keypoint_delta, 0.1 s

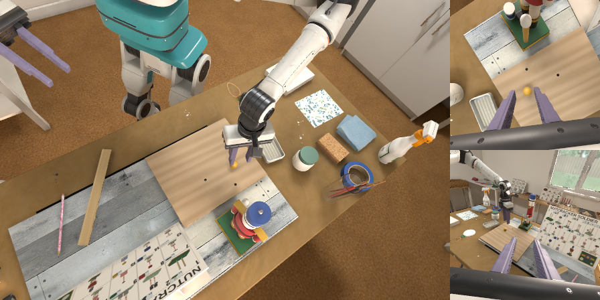R -337 464 392, 80 40 -45, -49 0 -87, 40. L 124 689 297, 1 100 -7, -98 0 -20, 44. Base. Camera 801, 10 90 43, 99 -11 0

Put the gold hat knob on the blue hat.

R500500500500500500500500500 L495529505501501507497500521 B500500500
